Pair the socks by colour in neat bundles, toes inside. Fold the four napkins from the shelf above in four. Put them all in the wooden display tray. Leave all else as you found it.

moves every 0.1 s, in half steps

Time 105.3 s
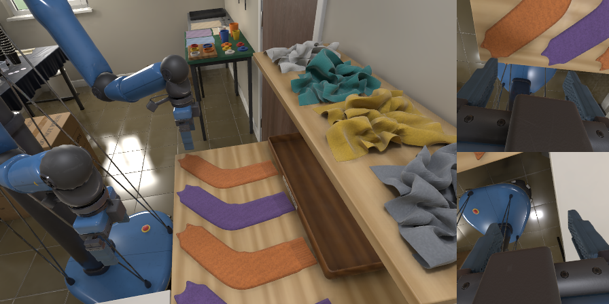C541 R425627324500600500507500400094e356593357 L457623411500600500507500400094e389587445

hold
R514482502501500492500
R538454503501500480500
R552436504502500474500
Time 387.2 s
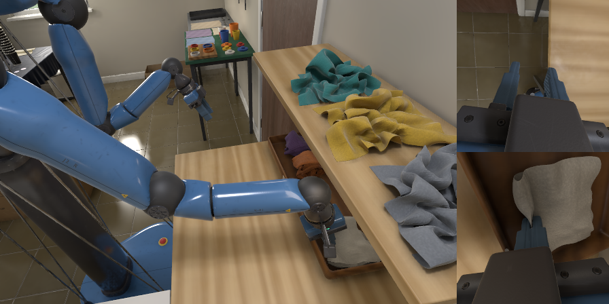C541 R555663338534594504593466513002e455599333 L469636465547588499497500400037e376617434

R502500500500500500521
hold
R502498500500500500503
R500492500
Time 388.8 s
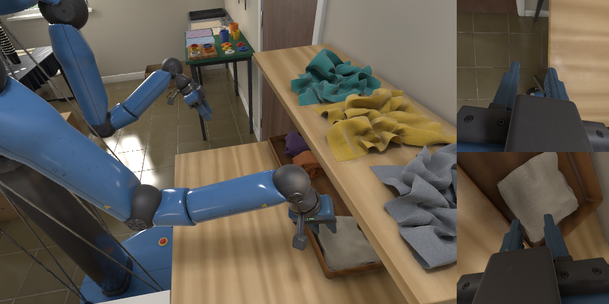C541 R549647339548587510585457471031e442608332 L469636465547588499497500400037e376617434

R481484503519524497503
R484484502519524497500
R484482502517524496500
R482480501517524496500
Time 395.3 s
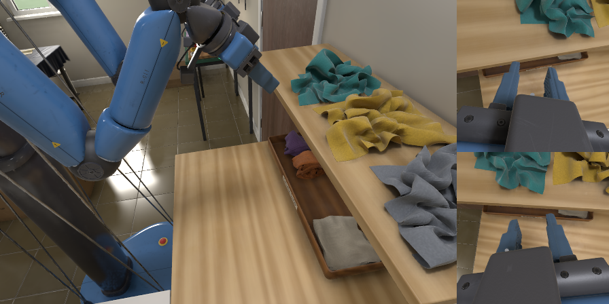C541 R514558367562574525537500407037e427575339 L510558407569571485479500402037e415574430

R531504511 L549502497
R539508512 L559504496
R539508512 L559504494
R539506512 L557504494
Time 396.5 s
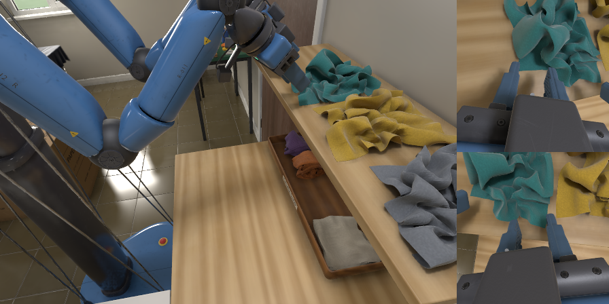C541 R530561372562574525537500407037e437571342 L535559405569571485479500402037e432565428

hold
R512508504500506500497 L510512497500500500497
R523516507500512502494 L521522497500500500494
R525518508500514502500 L523524497
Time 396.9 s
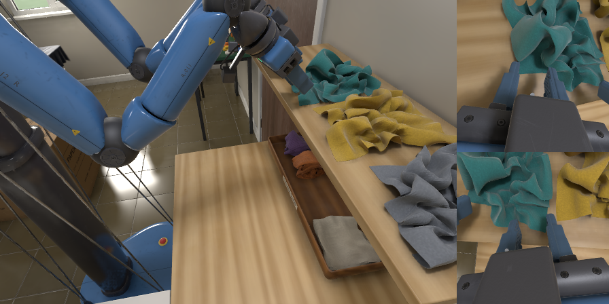C541 R533563373563575521532500405037e437571343 L538563404569571485479500402035e432565428

R525516508500514500491 L523524497500500500491
R523516507500512498500 L521524497
R521516505500512498500 L518522499
R514516502500508500500 L514516498
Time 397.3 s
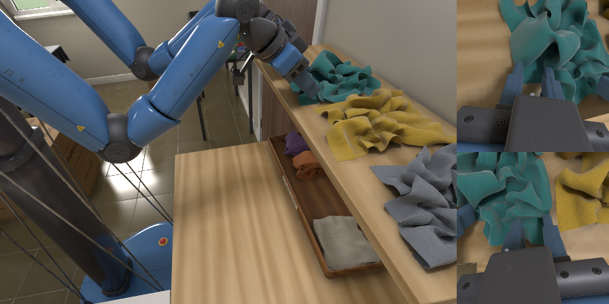C541 R539567375565574515523500403028e439570344 L542568404569571485479500402028e433565428

R506514501 L508510499
R502512502 L506510499
R502514500 L506510501
R500512500 L504506501
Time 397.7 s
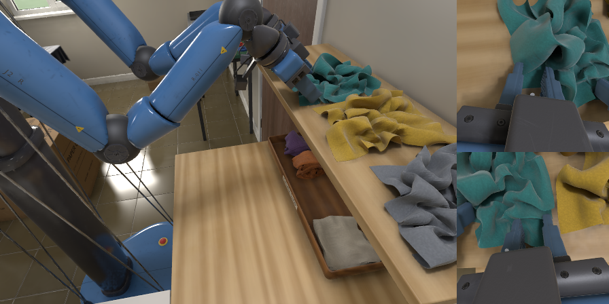C541 R539570375565575515522500403028e438570344 L544570404569571485479500402028e434564428

R500506500 L500504500
hold
hold
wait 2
R498502500500500500495 L500502498500500500495
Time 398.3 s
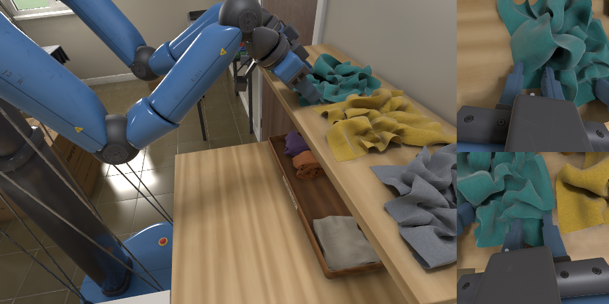C541 R539570375565574515522500403028e438570344 L544570404569571485479500402028e434564428

R498502500500500500490 L501502496500500500490
L499502494
R500502500500500502490 L499502494500500500490
R500502500500500502492 L499502494500500500494
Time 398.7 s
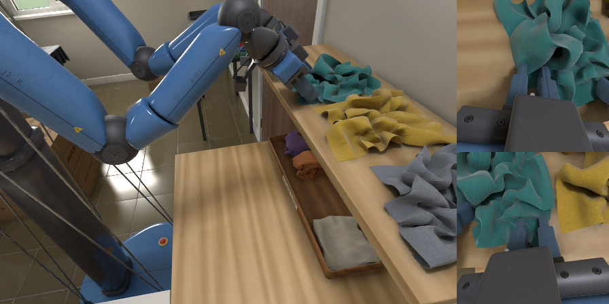C541 R539570375565574515522500403018e437570344 L544570403569571485479500402018e434565427

R502502500500500500491 L499502494500500500491
R500502500500500500491 L501502496500500502494
R500502500500500500494 L500502498
R500502500500500502495 L500502498500500500495
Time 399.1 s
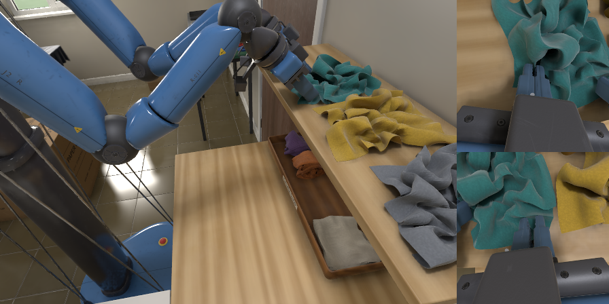C541 R539570375565574515522500403009e437570344 L544570402569571485479500402004e434564427

R500502500500500502495
R502502500500500500495
hold
R500502500
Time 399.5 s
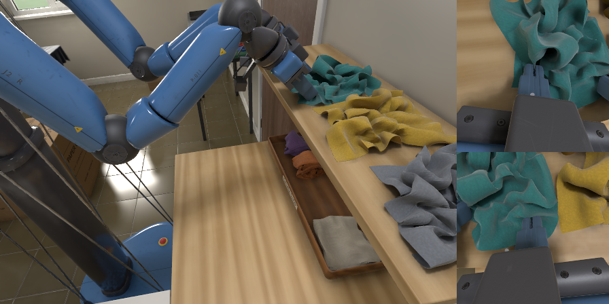C541 R539570375565574515522500403002e438570344 L544570402569571485479500402002e433565427

hold
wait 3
R498496498 L496494499
R497488495 L492488501
R497482495 L492482501
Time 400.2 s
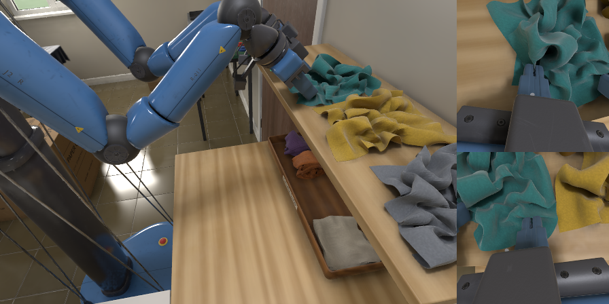C541 R539569374565574515522500403002e438570344 L542569402569571485479500402002e433565427

R494482497 L492482503
R494482497 L490480503
R494484497 L490484501
R496490497 L494490499
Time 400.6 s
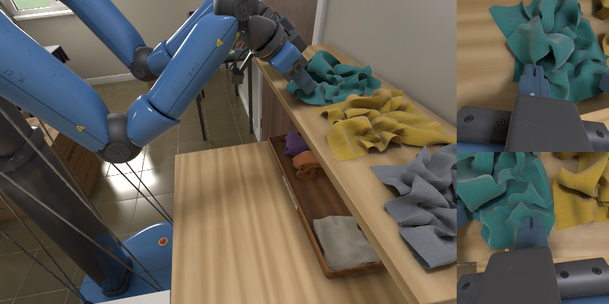C541 R538566374565574515522500403002e439570344 L541565402569571485479500402002e433565427

hold
hold
hold
L513498508
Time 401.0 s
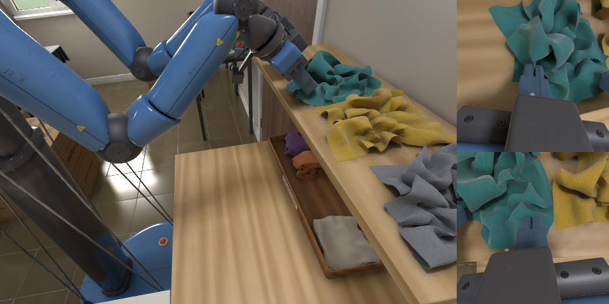C541 R538565373565574515522500403002e439570344 L541565402569571485479500402002e433565427

L526494514
L530494516
L530496516
L528502514
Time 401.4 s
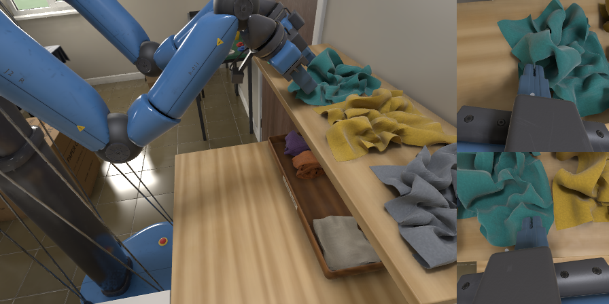C541 R538565373565574515522500403002e439570344 L548564406569571485479500402002e438562428

L527506512
L525510510
L525508510500500500510
L515506506500500500508
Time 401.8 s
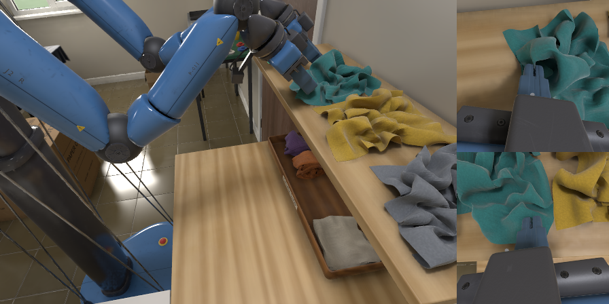C541 R538565373565574515522500403002e439570344 L553566408569571485479500402002e441559429

hold
hold
L498498500500500500506
hold
hold
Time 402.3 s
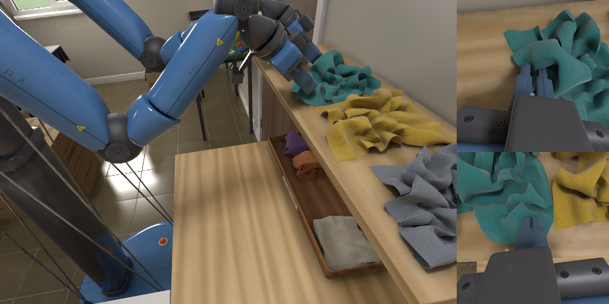C541 R538565373565574515522500403002e439570344 L553567408569571485479500402009e442559429

hold
hold
hold
L498500500500500500509
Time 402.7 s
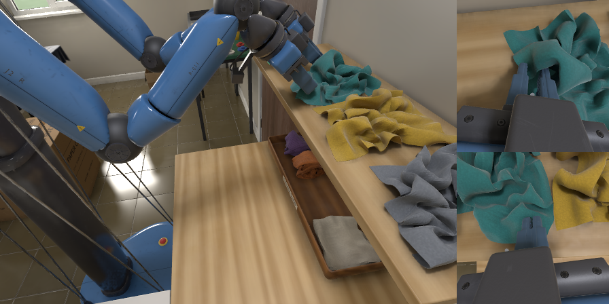C541 R538565373565574515522500403002e439570344 L553567408569571485479500402017e442559429

hold
L498498500
L492494497
L484492496
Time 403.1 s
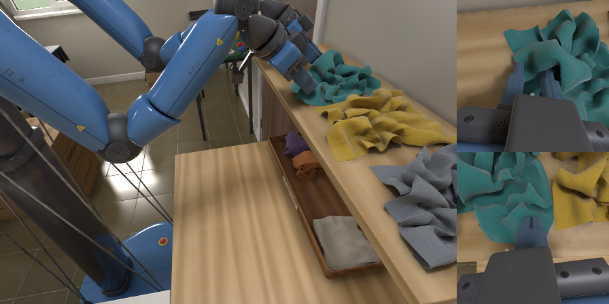C541 R538565373565574515522500403002e439570344 L553566408569571485479500402026e441559429

L479492495
L479492495
L477500495
L473508492
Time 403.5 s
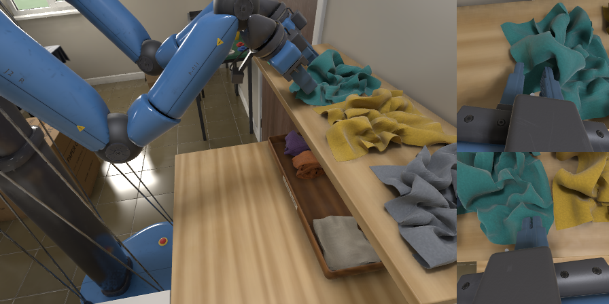C541 R538565373565574515522500403002e439570344 L548565407569571485479500402026e438561428

L471512492
L473512492
L485508494
L496502497
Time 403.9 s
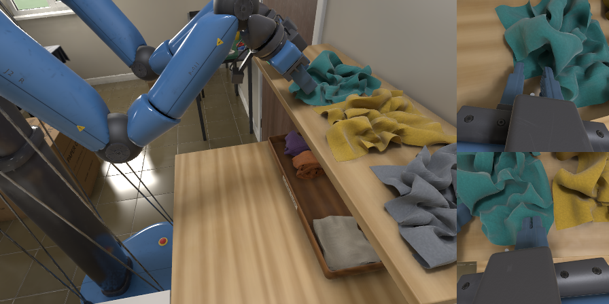C541 R538565373565574515522500403002e439570344 L543567405569571485479500402026e434564428

hold
hold
L503502505500492500500
L505504509500484500497
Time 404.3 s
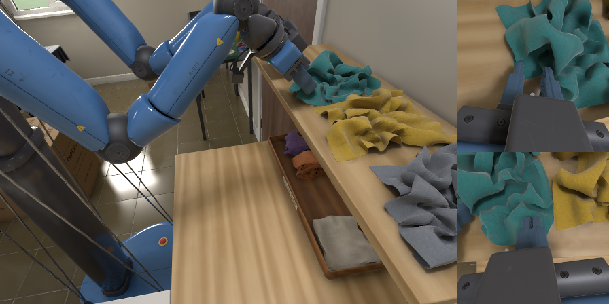C541 R538565373565574515522500403002e439570344 L543568405569571487482500402026e434564428

L505504509500482500500
L505504507500484498500
L508504503500490498500
L508504501500496500500
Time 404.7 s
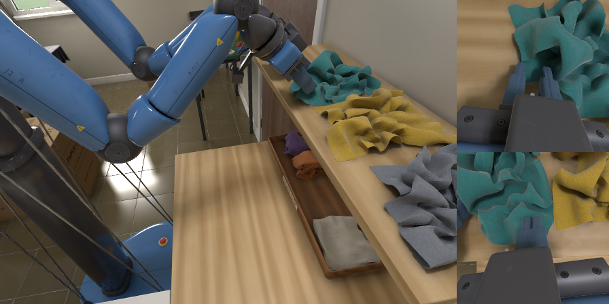C541 R538565373565574515522500403002e439570344 L545569407571570495493500400023e434564427

L510504501
L508504501
L504506501
L500506500
